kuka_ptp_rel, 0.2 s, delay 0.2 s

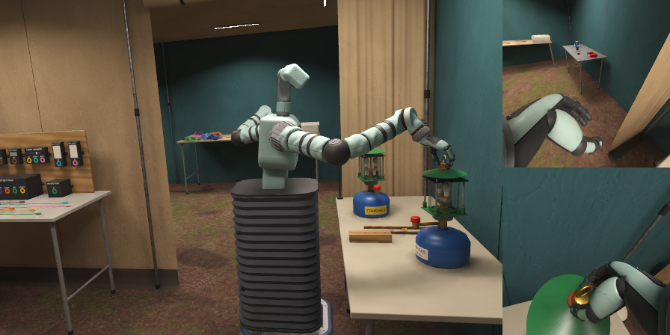R joints 59 66 -31 90 78 -99 114, 620 -375 359, 28 25 -93, 66 -76 0, 25, tips 13 19 104, 18 57 105, 4 57 105. L joints -67 23 92 115 124 -86 74, -2 621 388, 65 -19 -74, -8 -98 19, 30, tips 13 -18 104, 18 -61 105, 3 -60 105. Torso joints 262. Base. Camera 198 -1804 638, -18 97 -18, 98 17 -7

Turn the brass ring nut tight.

R: PTP_REL {A1 -0.05, A2 0.03, A3 0.00, A4 0.05, A5 -0.01, A6 0.04, A7 0.02}
R: GRIP(3.8)
R: SET_thumb({thumb_x 0.2, thumb_y 4.1, thumb_z -2.3})
R: SET_index({index_x -0.2, index_y -3.9, index_z -1.5})
R: SET_middle({middle_x -0.1, middle_y -1.9, middle_z -0.3})
L: GRIP(30.2)
